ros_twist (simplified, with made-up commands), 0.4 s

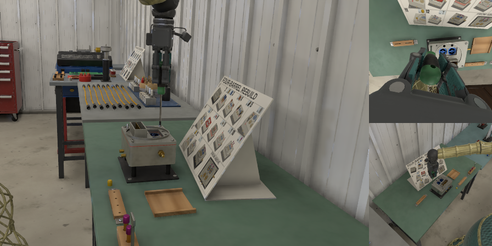R 690 193 268, 0 -1 -100, 16 -99 1, 31. Base. Camera 1010 -857 413, -21 94 -26, 97 24 6

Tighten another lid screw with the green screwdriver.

twist: {linear: {x: 0.007, y: 0.004, z: 0.000}, angular: {x: -0.01, y: -0.01, z: -2.07}}
gripper: {position: 0.000}
cmd_vel: {linear: {x: 0.000, y: 0.000}, angular: {z: 0.000}}
